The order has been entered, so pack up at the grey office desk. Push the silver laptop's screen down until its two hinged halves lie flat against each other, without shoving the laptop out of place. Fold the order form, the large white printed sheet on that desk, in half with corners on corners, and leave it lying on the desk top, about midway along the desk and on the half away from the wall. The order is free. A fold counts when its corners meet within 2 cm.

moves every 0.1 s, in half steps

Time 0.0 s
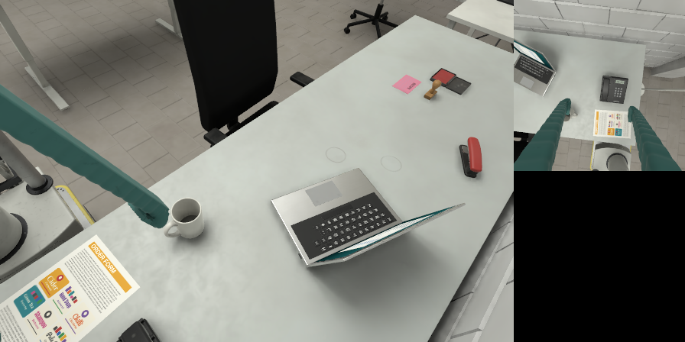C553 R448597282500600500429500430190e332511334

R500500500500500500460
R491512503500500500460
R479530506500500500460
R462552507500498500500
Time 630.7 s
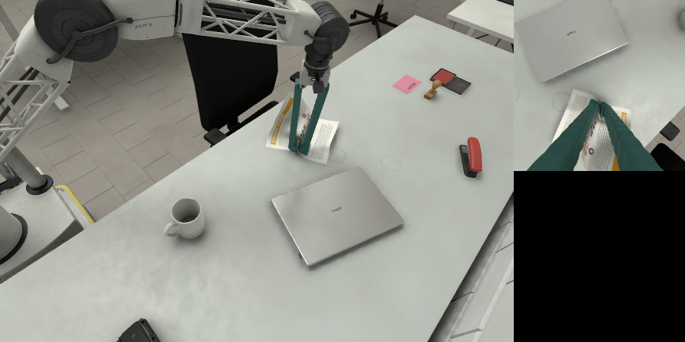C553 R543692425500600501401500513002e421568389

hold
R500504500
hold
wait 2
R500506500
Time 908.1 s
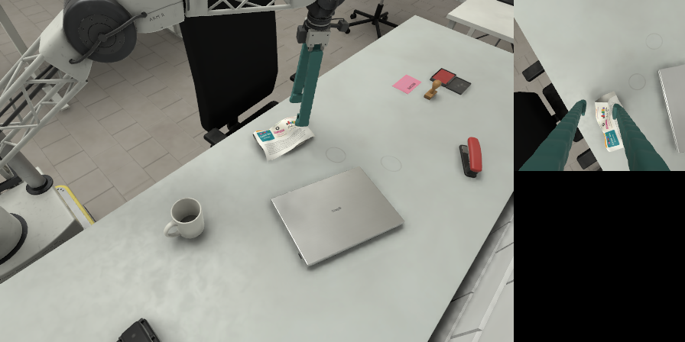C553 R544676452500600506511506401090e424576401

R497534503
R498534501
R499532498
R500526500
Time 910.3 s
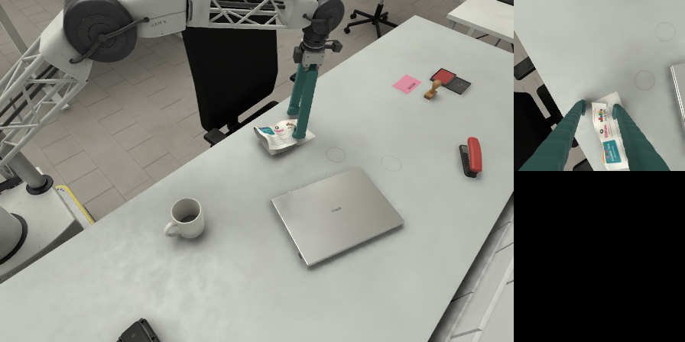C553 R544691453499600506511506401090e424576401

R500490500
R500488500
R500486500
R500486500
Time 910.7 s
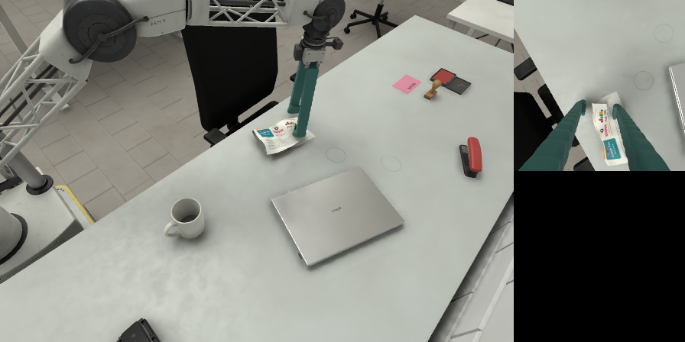C553 R544689453500600506511506401090e424576401

R499486498
R497488499
R497486499
R500486500
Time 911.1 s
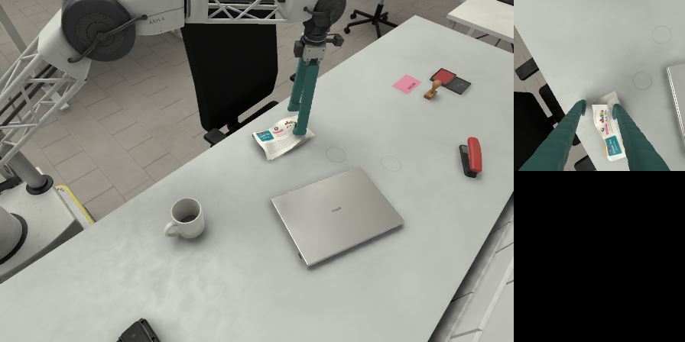C553 R544686453500600507511507401090e423575401

R500488500
R500488500
R500486500
R500478500498500501500
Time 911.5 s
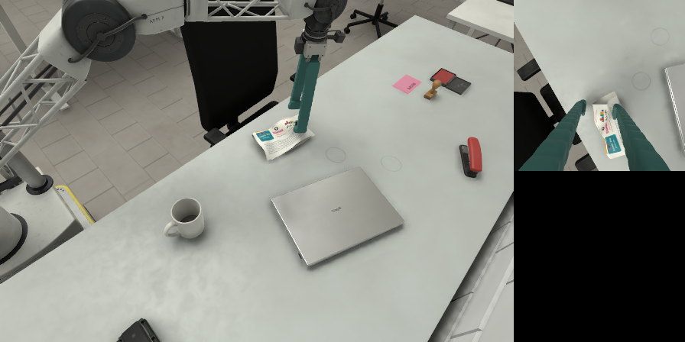C553 R544684453500600506511507401090e423575401

R499472498496500499500
R497470499494500500500
R498468501494500500500
R500472500494500500500
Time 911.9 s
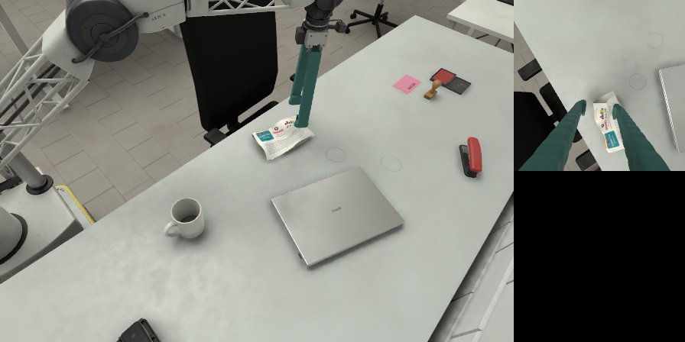C553 R544677453500600503511503401090e424577403

R500472500493500498500
R500482500
R498492501
hold
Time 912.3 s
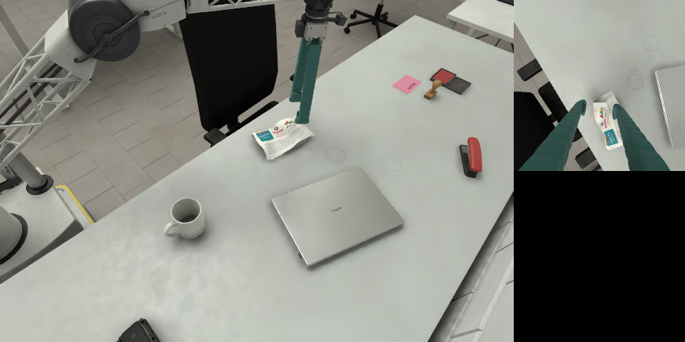C553 R544674453500600500511500401090e424578405

hold
R479500495501498502491
R456500491501494502482
R445498488502492499500
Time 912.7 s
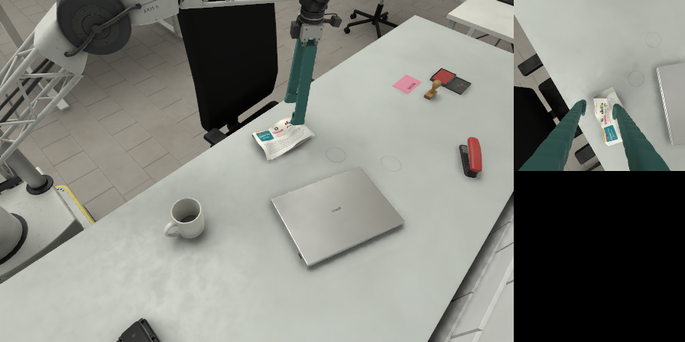C553 R538675452500600500513500401090e421573404

R445498490502492499474
R447500490502492499500
R447500490503490501473
R446498488503488501500
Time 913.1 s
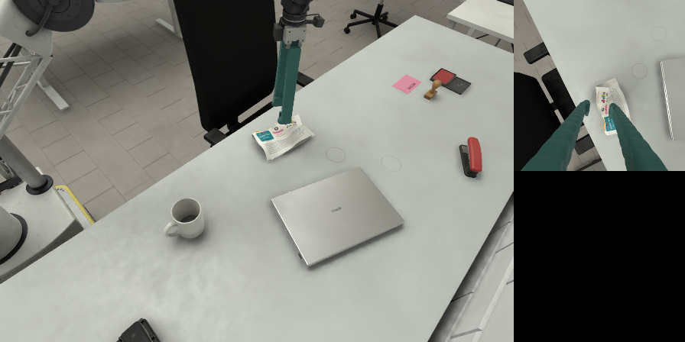C553 R527675450500600502520502402061e409559400

R449502489503488501482
R447500490503488501500
R445502490503486503491
R447502490503484503500
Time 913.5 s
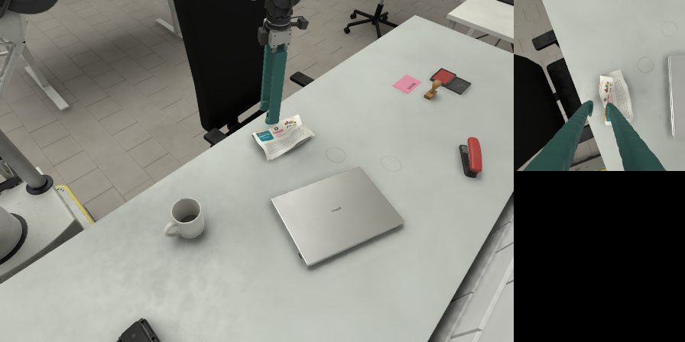C553 R516676448499600504529504405040e400550396

R447502490503482503489
R447500490503478503500
R452504490503478503500
R470514494
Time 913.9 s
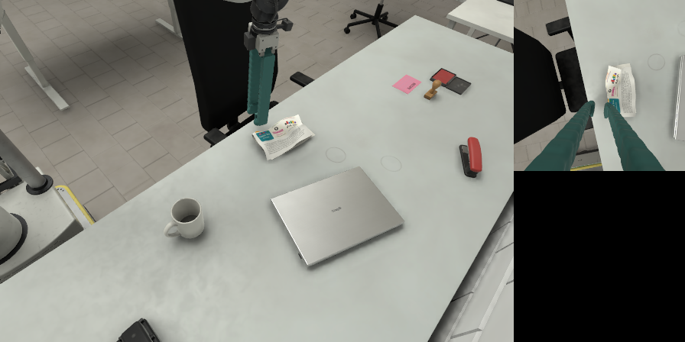C553 R507676446498600506542506409031e392543393

R489526498501496502500
R498534501
R500532500
R499522498
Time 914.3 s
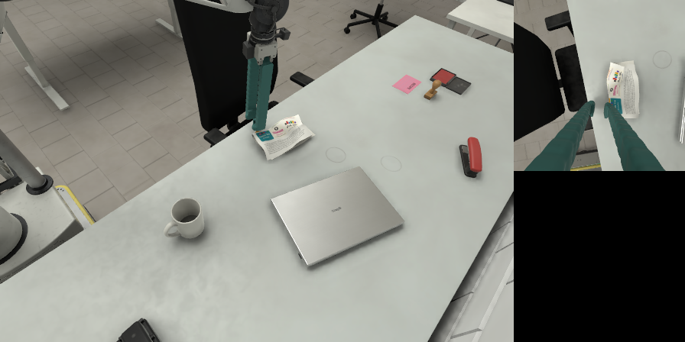C553 R505683446497600506543507410031e393543393

R499514498
R500508500
R500510500
R499508498
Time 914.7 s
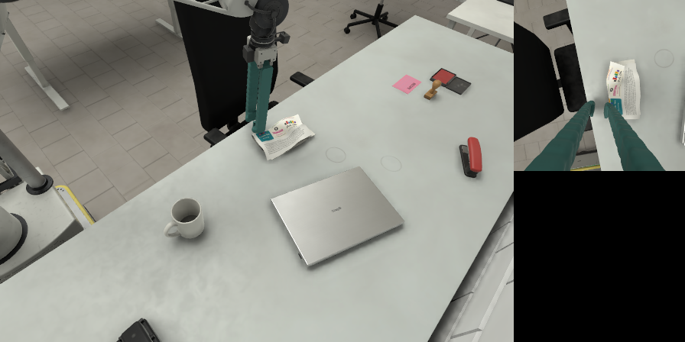C553 R505685446497600506543507410031e394544393

R501508496
R501506496
R501508496
R501508496
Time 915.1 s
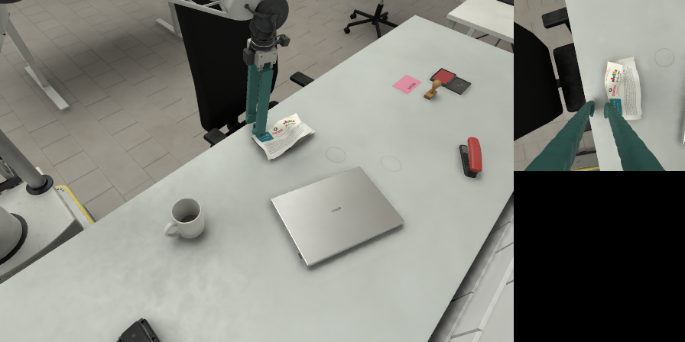C553 R506687445497600506543507410031e394544393

R502508495
R503508497
R501508497
R501508496
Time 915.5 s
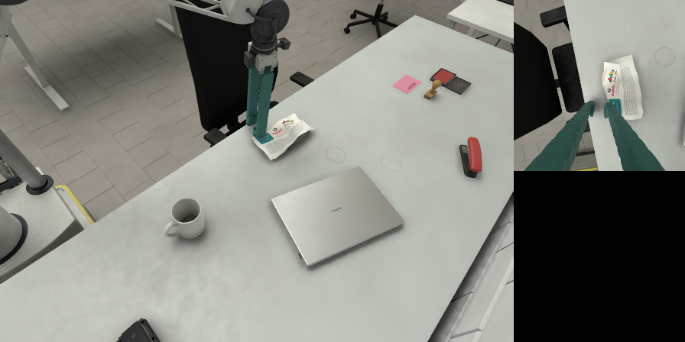C553 R506689444497600506543507410031e395545393

R502506493
R504506492
R504506494
R504504494
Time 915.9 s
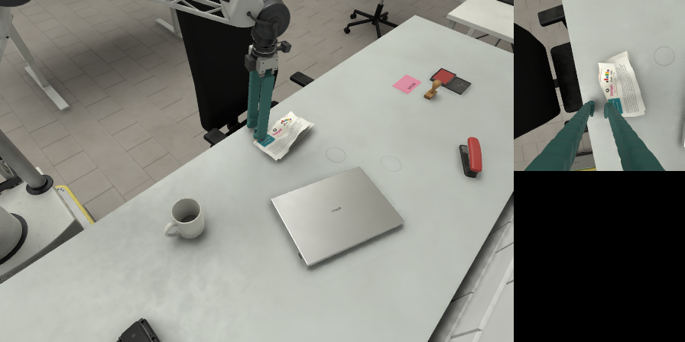C553 R507690443497600506543507410031e396545392

R504504494
hold
R499502498
hold
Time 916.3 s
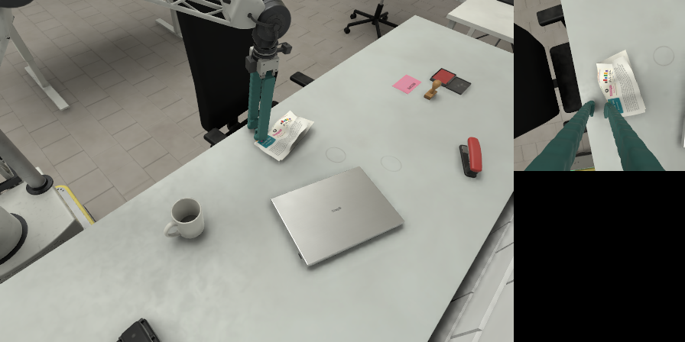C553 R507691442497600506543507410031e396545392

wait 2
R498500501
R499500503
R498500505
R498500505501500502500
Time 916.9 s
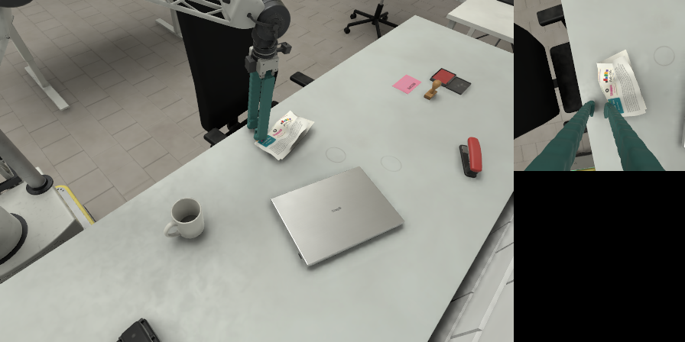C553 R507691443497600506543507410031e396545392

hold
hold
hold
R499500498
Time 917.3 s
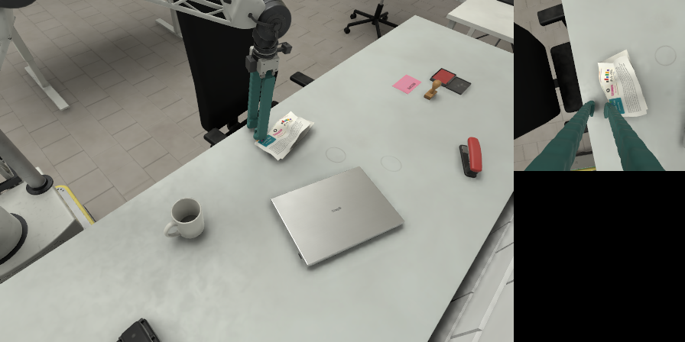C553 R507691443496600507543507410031e396546393

R499506498
R498510501
R498510501
R501510502
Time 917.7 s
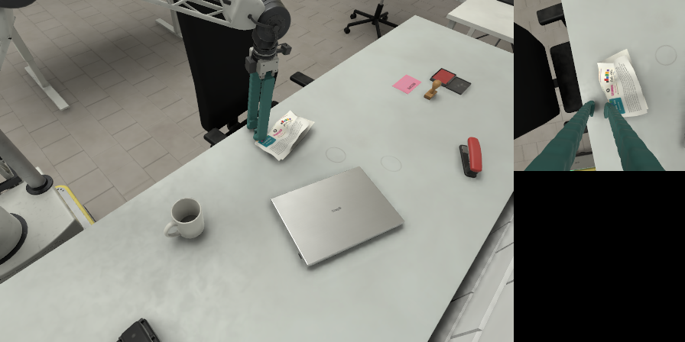C553 R507692443497600506543507410032e397546393

R500512500
R498514501
hold
R499514503
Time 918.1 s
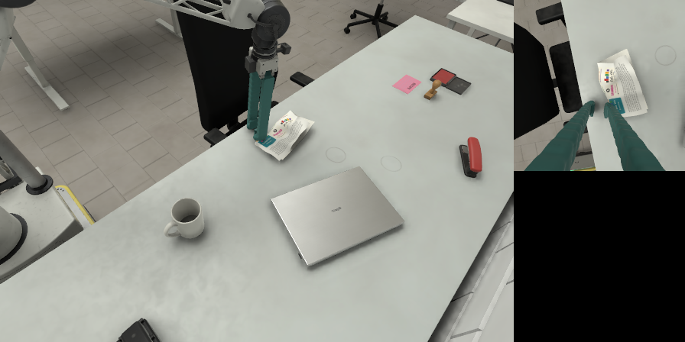C553 R507692443497600505543506410031e396546393

R499516503
R498516501
hold
hold
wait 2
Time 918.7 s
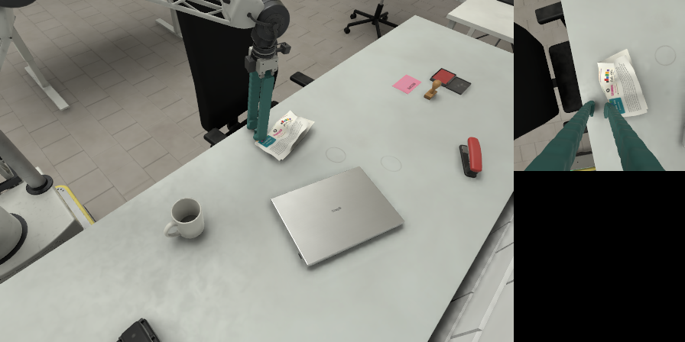C553 R507692443497600505543506410031e396546393

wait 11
R498518501
hold
R499516503
hold
R498516501
hold
hold
hold
hold
hold
hold
hold
hold
R498518501
hold
hold
R499516503
R500510500
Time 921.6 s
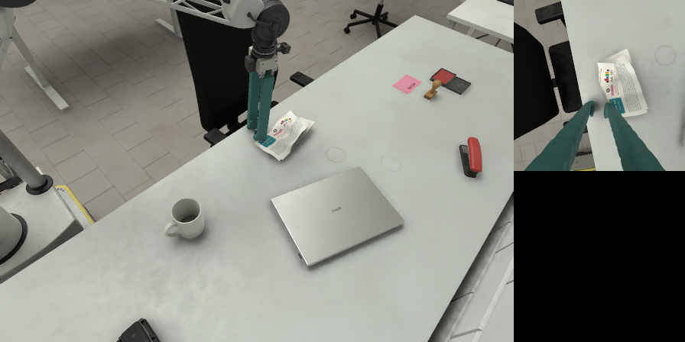C553 R507692443497600505543505410032e396546394

R500506500
R500504500
hold
R500502500
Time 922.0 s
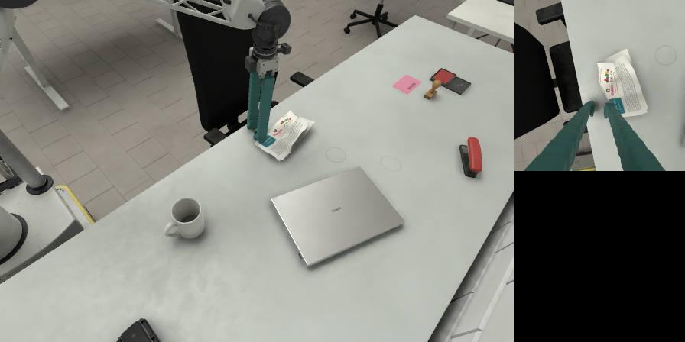C553 R507692443497600506543507410031e397546393

hold
hold
hold
hold
R500496500502500499500
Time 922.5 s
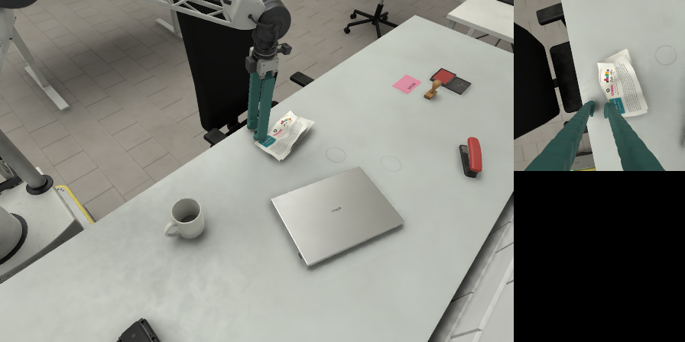C553 R507692443497600506543507410031e397546393

R500492500
R500488500
R500488500
R500486500
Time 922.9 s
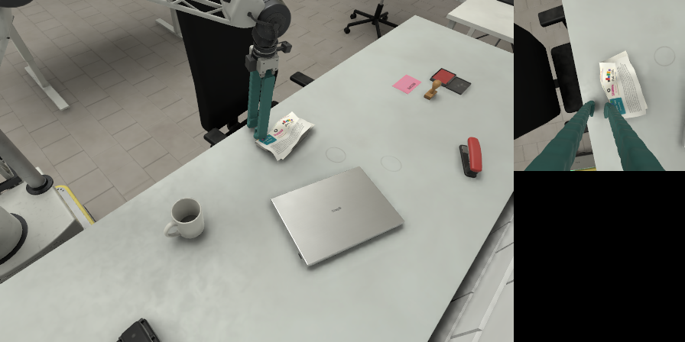C553 R507690443497600507543508410031e396545392

R500486500
R500488500
R497488499
R497488499
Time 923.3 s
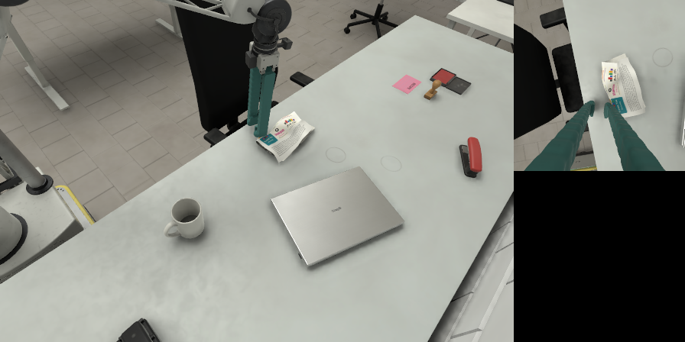C553 R507688443497600507543508410031e395545392

R500486500
R500488500
R500488500
R500486500
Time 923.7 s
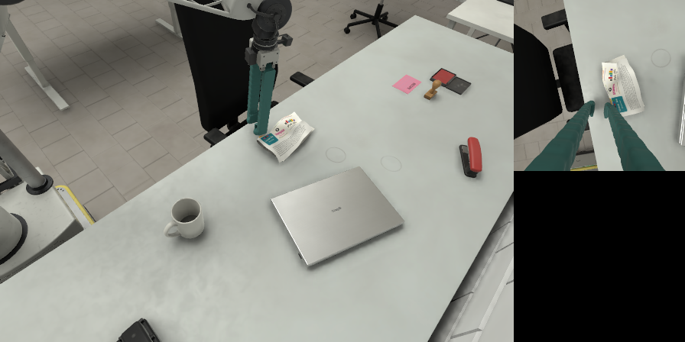C553 R507685443497600507543508410031e395544392

R500484500
R499476498497500499500
R499468498495500498500
R498462501494500496500
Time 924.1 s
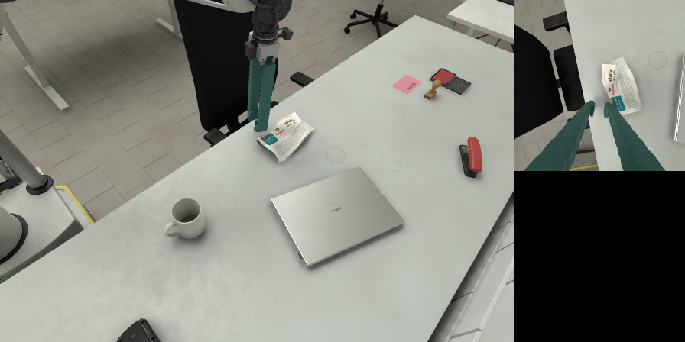C553 R507681443497600506543506410031e393543392

R500462500495500498500
R500460500495500498500
R499464498495500498500
R498476501
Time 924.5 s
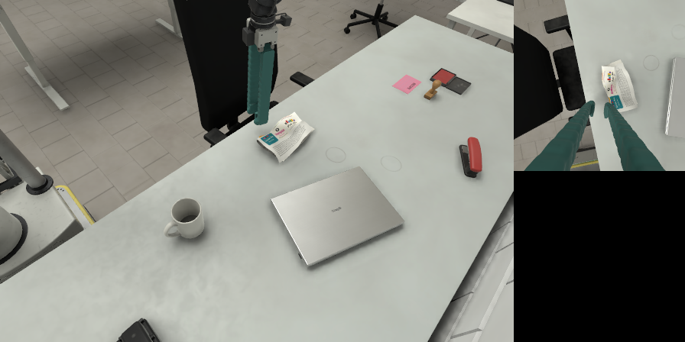C553 R507672443500600502543502410031e390541393

hold
hold
R499498498
hold
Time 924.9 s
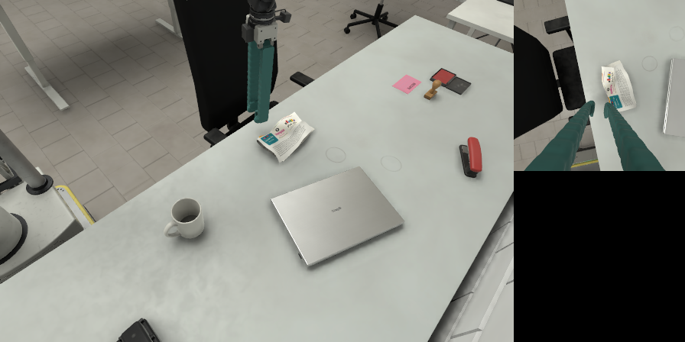C553 R507671443500600501543501410031e390541393

hold
R521502505500492500500
R545502511502484499500
R558506513502482499500
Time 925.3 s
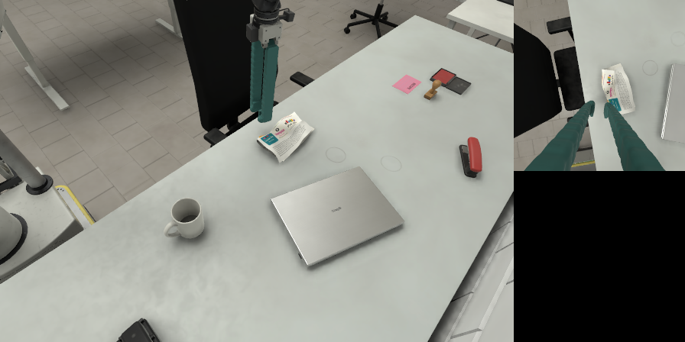C553 R511672444500600502548501412031e394544394

R557502511501482497503
R556504514501482497500
R556502514503482497504
R556502514503482497500
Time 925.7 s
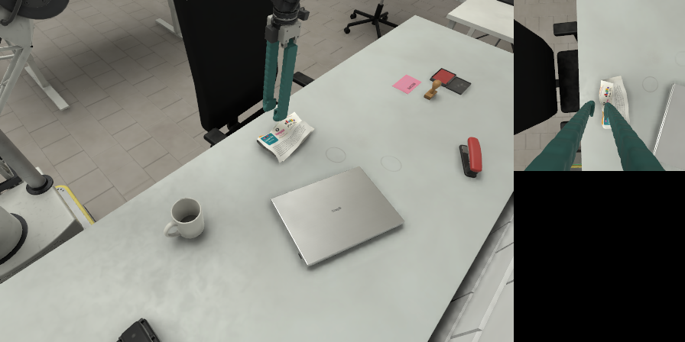C553 R522672447500600502558502418031e404553397

R556502514503484497505
R556504514504484499500
R556502514504484499500
R556502514503484497500
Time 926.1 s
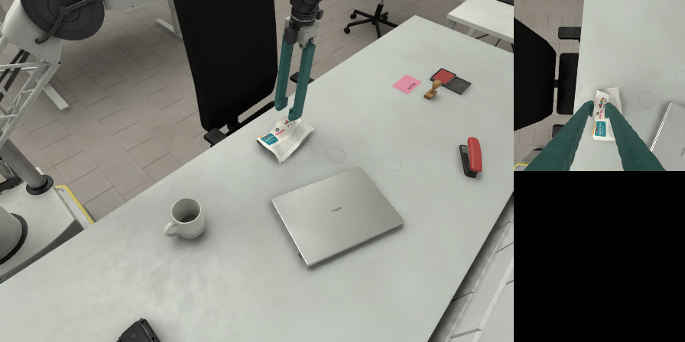C553 R535673449500600505568503427037e414564399

R554502514503484497504
R555504512503484497500
R553508510504486499500
R534518507504492501500
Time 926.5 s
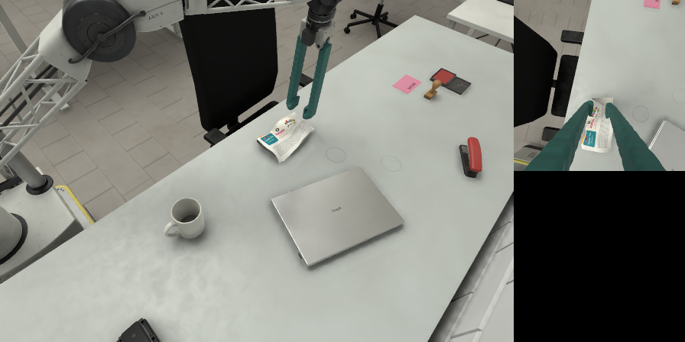C553 R546673452501600506576504435041e425577401

R514532503505498502500
R500538500506500504500
R499540498506500504500
R500530500504500505500
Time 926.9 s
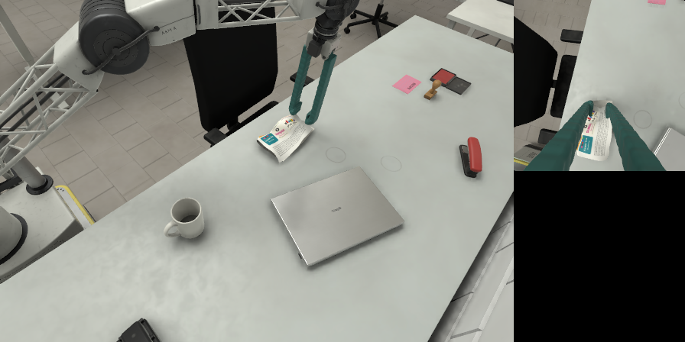C553 R548680452498600509577508436041e429582400

R499512503503498503500
R500506500503498503500
R499506498503498503500
R500508500503498503500
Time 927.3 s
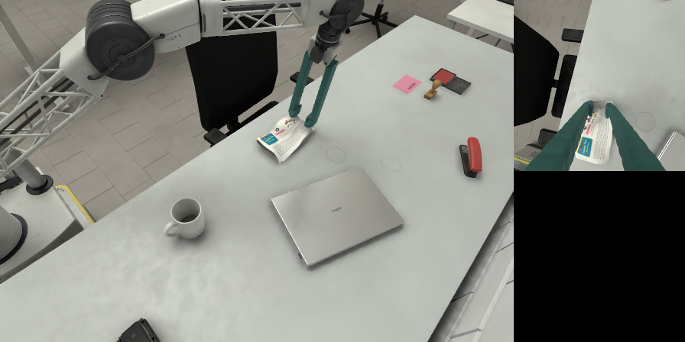C553 R548684452495599512577511438041e432585399

R498508501503498503503
R500508500501500502503
R501510502500500500504
R499508503
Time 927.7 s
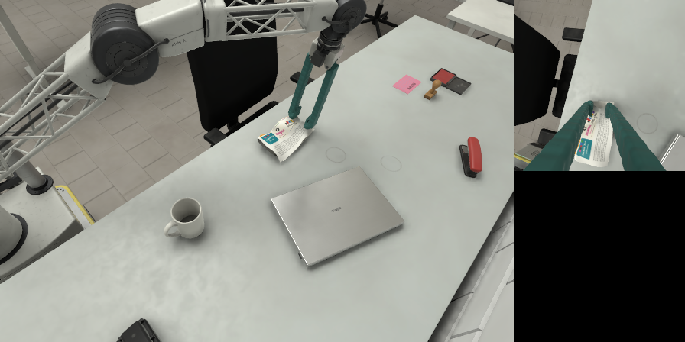C553 R548685453493599513578513438041e433587399

R496506501500502500505
R496508501
R497510503499502498506
R499510503
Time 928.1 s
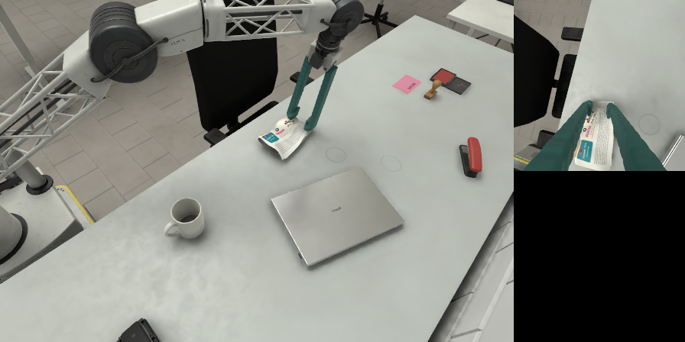C553 R548688453494599513577513437050e432586399

R499508503
R498510501497500499500
R496508501495500498500
R497506503492498496500
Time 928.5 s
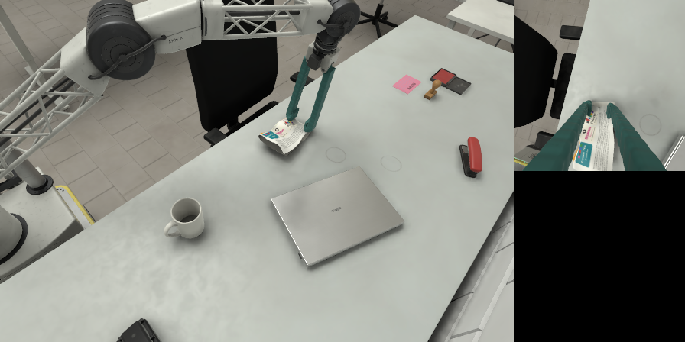C553 R547690454495599511577511437050e431585400

R499506504492498496503
R499506504
R499508503495500498500
R498508501492500495500
